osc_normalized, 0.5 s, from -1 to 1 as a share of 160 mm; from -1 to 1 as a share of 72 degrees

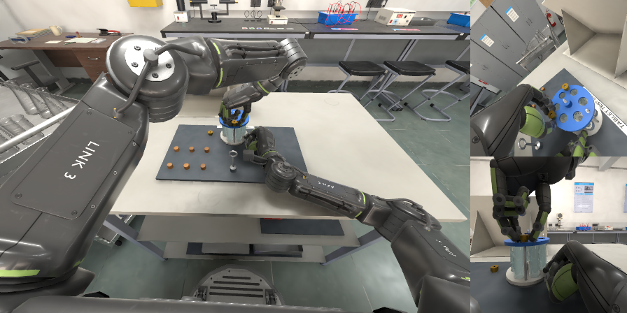R 547 -18 876, 62 54 -57, 78 -32 54, 0, tips 21 44 81, 17 51 125, 6 43 74, -10 41 66, -22 39 60. L 526 24 962, 0 9 -100, -6 -99 -9, 15, tips 13 -30 125, 24 -60 126, 6 -60 125, -10 -40 66, -21 -39 60. Base. Head 2 48. Camera 94 5 1274, 67 3 -74, 4 -100 0

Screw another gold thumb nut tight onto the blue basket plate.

[0.000, 0.000, 0.000, 0.000, 0.000, 0.000, 0.99, 0.000, 0.000, 0.000, 0.000, 0.000, 0.000, 0.000, 0.000, 0.000, 0.000, 0.000, 0.000, 0.000, 0.000, 0.000, 0.000, -0.008, 0.004, -0.003, -0.002, 0.063, 0.92, 0.004, -0.043, -0.011, -0.005, 0.017, -0.006, -0.003, 0.030, -0.009, 0.000, 0.000, -0.010, 0.001, 0.000, -0.007, 0.000, 0.000, 0.000, 0.000, 0.000]
